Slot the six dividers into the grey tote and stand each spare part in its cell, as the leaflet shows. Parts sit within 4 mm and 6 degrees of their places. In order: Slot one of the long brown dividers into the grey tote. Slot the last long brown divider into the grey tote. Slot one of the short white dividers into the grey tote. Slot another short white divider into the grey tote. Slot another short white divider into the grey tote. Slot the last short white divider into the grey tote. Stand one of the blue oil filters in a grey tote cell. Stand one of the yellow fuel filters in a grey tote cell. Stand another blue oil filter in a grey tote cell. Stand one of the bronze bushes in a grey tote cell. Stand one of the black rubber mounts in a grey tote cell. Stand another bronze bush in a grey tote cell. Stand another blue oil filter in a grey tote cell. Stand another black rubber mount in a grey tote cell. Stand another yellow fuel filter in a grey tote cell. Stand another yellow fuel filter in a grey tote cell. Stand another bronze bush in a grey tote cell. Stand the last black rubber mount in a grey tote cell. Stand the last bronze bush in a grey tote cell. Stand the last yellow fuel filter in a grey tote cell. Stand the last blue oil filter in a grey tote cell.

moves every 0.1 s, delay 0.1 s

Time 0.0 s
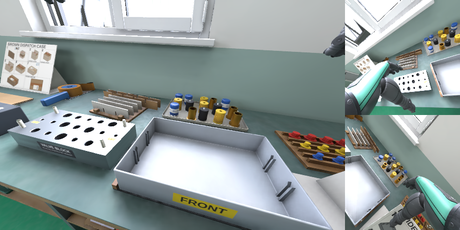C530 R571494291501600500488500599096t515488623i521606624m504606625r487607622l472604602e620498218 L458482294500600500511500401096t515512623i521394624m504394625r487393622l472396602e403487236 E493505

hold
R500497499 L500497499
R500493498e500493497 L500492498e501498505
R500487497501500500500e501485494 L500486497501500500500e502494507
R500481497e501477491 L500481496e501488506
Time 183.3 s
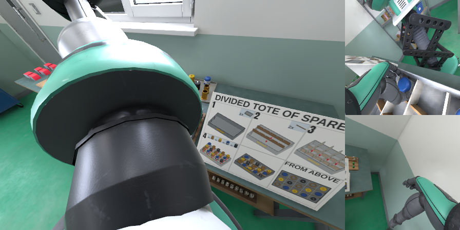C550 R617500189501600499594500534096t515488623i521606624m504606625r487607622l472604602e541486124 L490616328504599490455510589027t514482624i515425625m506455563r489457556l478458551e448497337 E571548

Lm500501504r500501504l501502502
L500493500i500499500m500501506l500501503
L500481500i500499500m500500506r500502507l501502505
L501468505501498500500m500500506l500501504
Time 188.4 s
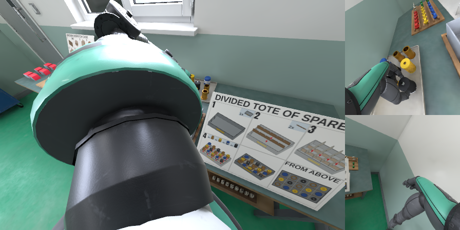C550 R617500189501600499594500534096t515488623i521606624m504606625r487607622l472604602e541486124 L511616410500600500400500497022t515479624i515429625m507456570r490460562l479460556e460519351 E571548

L499458496500502500500m500500497r500500497l500500498e493472491
L496456491500506500500
L493464485500512500500m500500497r500499497l500500498
L489478479500517500500
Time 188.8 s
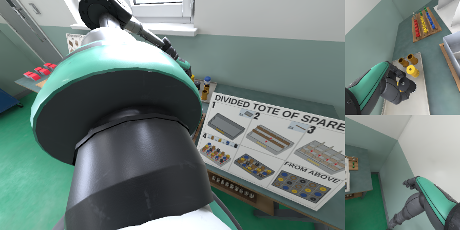C550 R617500189501600499594500534096t515488623i521606624m504606625r487607622l472604602e541486124 L510601408500600501400500503021t515479624i515429625m507456566r490460559l479460554e458509348 E571548

L487487476499519500500m500500497l500499498
L486494473499519500500
L486497473499519500500m500499498r500499499
L486498473499519500500
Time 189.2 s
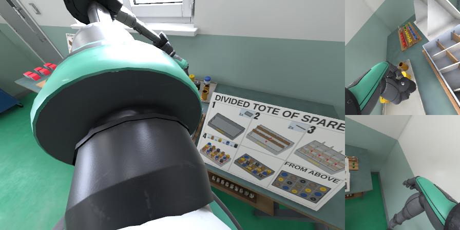C550 R617500189501600499594500534096t515488623i521606624m504606625r487607622l472604602e541487123 L505596398500600501404500529021t515479624i515429625m507456563r490460557l478459552e455503344 E571548

L486498474499519500500r500499499l500499499
L487498473499519500500
L487498474499519501500
L487498474500519501500r500498499
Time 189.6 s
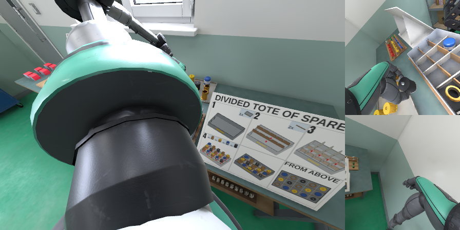C550 R617500189501600499594500534096t515488623i521606624m504606625r487607622l472604602e541486124 L500595387500600501415500553022t515479624i515429625m507455562r490459556l478459551e452500341 E571548

L486498474500518500500
L486499473499518500500
L486498473499519500500
L487502474499519501500
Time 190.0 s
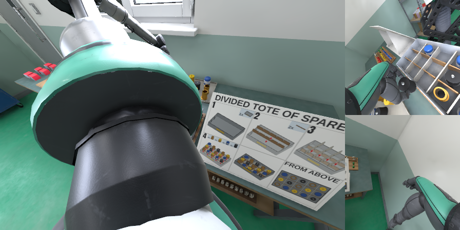C550 R617500189501600499594500534096t515488623i521606624m504606625r487607622l472604602e541486124 L494595376500600501432500573022t515479624i515429625m507455562r490457556l478458551e451496338 E571548

L488508475499518501500
L491513481499516501500
L494515490500512500500
L498512497500507500500
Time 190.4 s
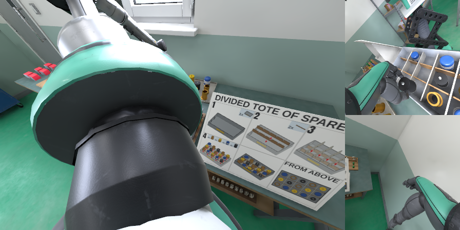C550 R617500189501600499594500534096t515488623i521606624m504606625r487607622l472604602e541486124 L490598367500600500451500587022t515479624i515429625m507455562r490457556l478458551e450494337 E571548

L500506500500503500500
hold
L500499499
hold
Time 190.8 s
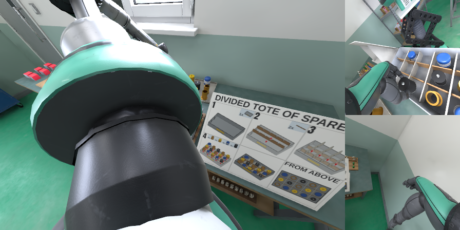C550 R617500189501600499594500534096t515488623i521606624m504606625r487607622l472604602e541486123 L490601367500600500455500589022t515479624i515429625m507455562r490457556l478458551e451496339 E571548

L500504500
L501513501
L501523501
L501529500
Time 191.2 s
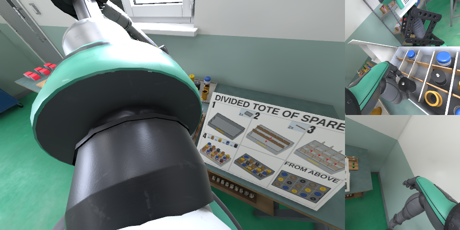C550 R617500189501600499594500534096t515488623i521606624m504606625r487607622l472604602e541487124 L490605367500600500455500589022t515479624i515429625m507455562r490457556l478458551e451497340 E571548

L501527500
L500521499
L500514500500500500500
L500510500
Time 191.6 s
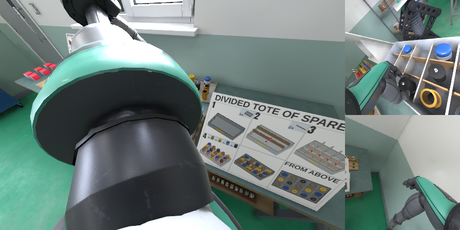C550 R617500189501600499594500534096t515488623i521606624m504606625r487607622l472604602e541486123 L490615367500600500455500589022t515479624i515429625m507455562r490457556l478458551e453504344 E571548

L500506500
hold
L500500500
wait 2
L500500500t500495499i500505499
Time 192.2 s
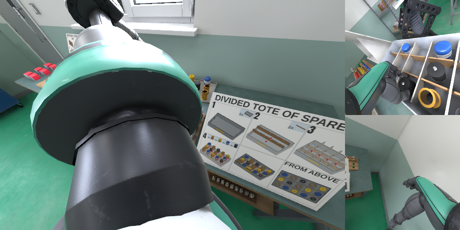C550 R617500189501600499594500534096t515488623i521606624m504606625r487607622l472604602e541487124 L490617367500600500455500589023t515479624i515428625m507455562r490457556l478458551e453506345 E571548

Lt500499500i500500501
Lt500501500i500499500
Lt500502500i500499500
Lt500502500i500498499
Lt500502500i500498500
hold
Li500498500m500501504r500501502l500501501
L500493499m500501506r500502506l501502505
L500482499r500502504l500501504
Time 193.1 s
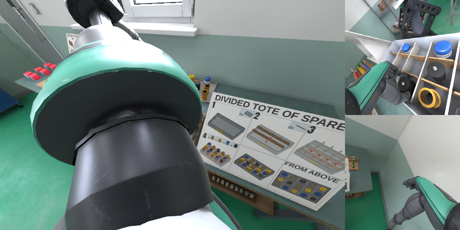C550 R617500189501600499594500534096t515488623i521606624m504606625r487607622l472604602e541486124 L490617367500600500455500589027t515482624i515424625m507456564r490458557l478459552e453506345 E571548

L501472501500498500500i500499500m500500506r500503504l500501503
L502469503500494500500m500500506r500502504l500500502
L502472505500489500500
L503480506499484499500m500500503l501500502
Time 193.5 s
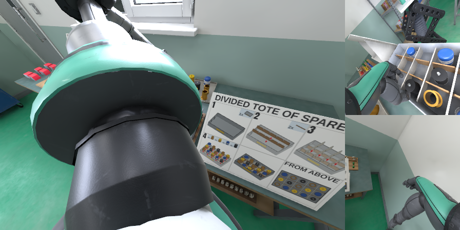C550 R617500189501600499594500534096t515488623i521606624m504606625r487607622l472604602e541487124 L491606368500600500450500587028t515483624i515423625m507456572r490461563l478460556e452500342 E571548

L503487508499481499500r500500502
L504491510499480499500l500500502
L504493511499480499500r500499501l500500502
L505494511500480499500r500499501
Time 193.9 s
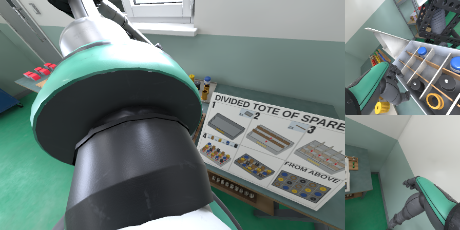C550 R617500189501600499594500534096t515488623i521606624m504606625r487607622l472604602e541486124 L492601371501600499430501571028t515483624i515423625m507456574r490461565l478460558e450496338 E571548

L506495511500481499500
L506497511500481499500
L506498513500480499500
L506499513500480499500e495500496
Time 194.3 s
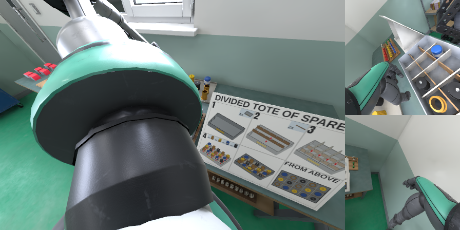C550 R617500189501600499594500534096t515488623i521606624m504606625r487607622l472604602e541486124 L494599376502600499413503549028t515483624i515423625m507456574r490460566l478460559e449495337 E571548

L506499513500481499500e495501496
L506499512500481499500e496500497
L506499512500480499500
L506499512500480499500
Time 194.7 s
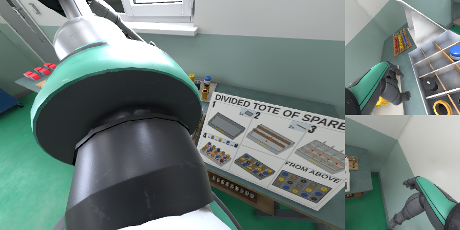C550 R617500189501600499594500534096t515488623i521606624m504606625r487607622l472604602e541486124 L497599381504600499403504523028t515483624i515423625m507456574r490460566l478460559e447495335 E571548

L506500513500481499500
L506499513501481500500
L506499513501480500500
L507499513500480499500
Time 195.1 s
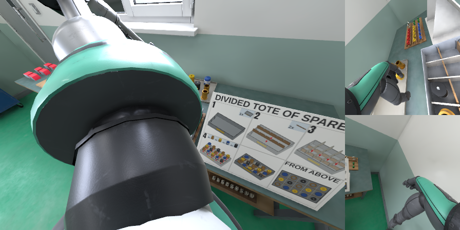C550 R617500189501600499594500534096t515488623i521606624m504606625r487607622l472604602e541486124 L499599386504600500400504495028t515483624i515423625m507456574r490460566l478460559e447494335 E571548

L507499514500481499500
L507499514501481499500
L507499514501481499500
L507499514501480499500
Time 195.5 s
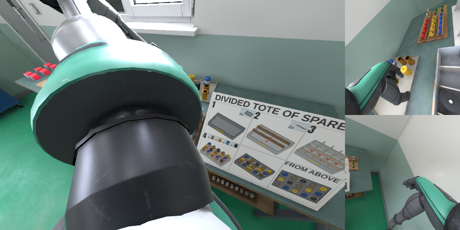C550 R617500189501600499594500534096t515488623i521606624m504606625r487607622l472604602e541486124 L502598392505600502405505468028t515483624i515423625m507456574r490460566l478460559e448493334 E571548

L507500514501480499500
L508499515501481499500
L508499516501481499500
L508499516501481500500
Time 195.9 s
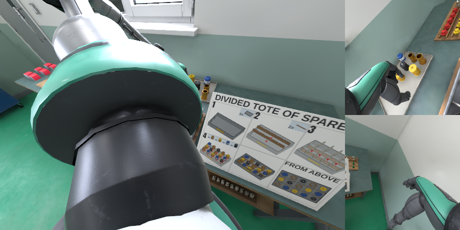C550 R617500189501600499594500534096t515488623i521606624m504606625r487607622l472604602e541486124 L505598399506600503418507444028t515483624i515423625m507456574r490460566l478460559e449493335 E571548

L509499517501480500500
L510499518501480500500
L510499519501481499500
L510499519501481499500
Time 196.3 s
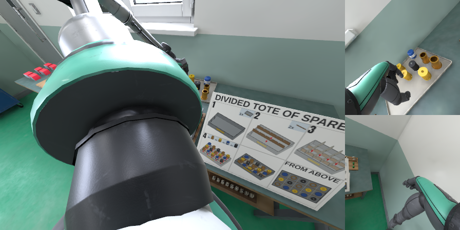C550 R617500189501600499594500534096t515488623i521606624m504606625r487607622l472604602e541486124 L509598406505600506437507423028t515483624i515423625m507456574r490460566l478460559e453492337 E571548

L511498521502481500500
L511498523502480500500
L513498524501480500500e531500510
L514499526501481500500e536501510
